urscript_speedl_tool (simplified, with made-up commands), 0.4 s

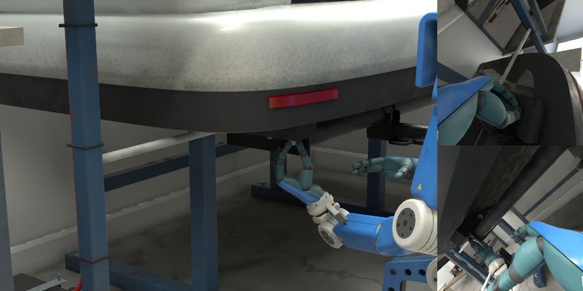R 368 450 1677, -72 0 -70, -70 0 72, 96, tips 15 -12 123, 21 106 124, 4 106 125. L 161 363 1590, 1 -100 0, 99 1 -11, 7, tips 15 -35 124, 24 -57 124, 6 -56 124. Base. Camera 547, 0 22 98, 100 2 0

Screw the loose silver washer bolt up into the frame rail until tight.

right: speedl(in_tool([0.000, 0.000, 0.000, 0.00, 0.00, 0.00]), a=5)
right: rq_move(0)
right: set_thumb([0.000, 0.000, 0.000])
right: set_index([0.000, 0.000, 0.000])
right: set_middle([0.000, 0.000, 0.000])
left: speedl(in_tool([0.000, 0.000, -0.002, 0.00, 0.00, 1.54]), a=5)
left: rq_move(255)
left: set_thumb([-0.001, 0.012, 0.006])
left: set_index([0.000, -0.005, 0.004])
left: set_middle([0.001, -0.006, 0.003])
set_base([0.000, 0.000, 0.000])
